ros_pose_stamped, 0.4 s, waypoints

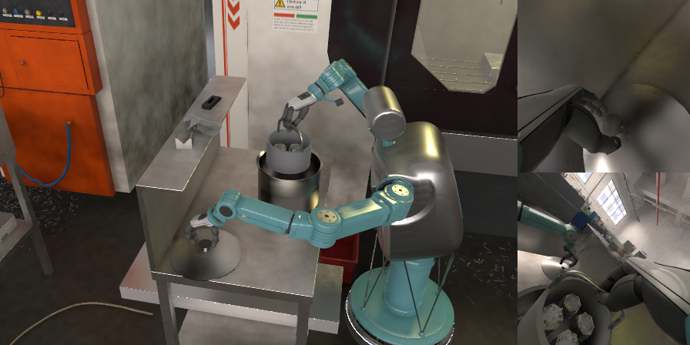R 521 71 1122, 28 21 -94, 75 56 35, 0, tips 15 45 122, 21 51 124, 5 45 124. L 741 419 867, 0 0 -100, -99 17 0, 53, tips 15 -14 124, 21 -81 125, 4 -82 125. Camera 339 1526 1938, 16 -81 -57, -98 -20 0
right_pose: {position: {x: 0.5214, y: 0.0706, z: 1.1217}, orientation: {x: 0.440, y: 0.881, z: 0.157, w: 0.080}}
right_gripper: {position: 0.0000}
right_thumb: {thumb_x: 0.0151, thumb_y: 0.0448, thumb_z: 0.1225}
right_index: {index_x: 0.0207, index_y: 0.0508, index_z: 0.1243}
right_middle: {middle_x: 0.0055, middle_y: 0.0454, middle_z: 0.1238}
left_pose: {position: {x: 0.7408, y: 0.4190, z: 0.8671}, orientation: {x: -0.644, y: 0.765, z: 0.000, w: 0.001}}
left_gripper: {position: 0.0530}
left_thumb: {thumb_x: 0.0154, thumb_y: -0.0137, thumb_z: 0.1243}
left_index: {index_x: 0.0210, index_y: -0.0810, index_z: 0.1254}
left_middle: {middle_x: 0.0043, middle_y: -0.0825, middle_z: 0.1254}

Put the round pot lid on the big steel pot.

right_pose: {position: {x: 0.5206, y: 0.0653, z: 1.0302}, orientation: {x: 0.440, y: 0.881, z: 0.154, w: 0.076}}
right_gripper: {position: 0.0001}
right_thumb: {thumb_x: 0.0196, thumb_y: 0.0739, thumb_z: 0.1055}
right_index: {index_x: 0.0192, index_y: 0.0312, index_z: 0.1137}
right_middle: {middle_x: 0.0044, middle_y: 0.0371, middle_z: 0.1188}
left_pose: {position: {x: 0.7407, y: 0.4197, z: 0.8482}, orientation: {x: -0.644, y: 0.765, z: 0.000, w: 0.001}}
left_gripper: {position: 0.0255}
left_thumb: {thumb_x: 0.0155, thumb_y: -0.0274, thumb_z: 0.1243}
left_index: {index_x: 0.0210, index_y: -0.0670, index_z: 0.1254}
left_middle: {middle_x: 0.0043, middle_y: -0.0681, middle_z: 0.1254}
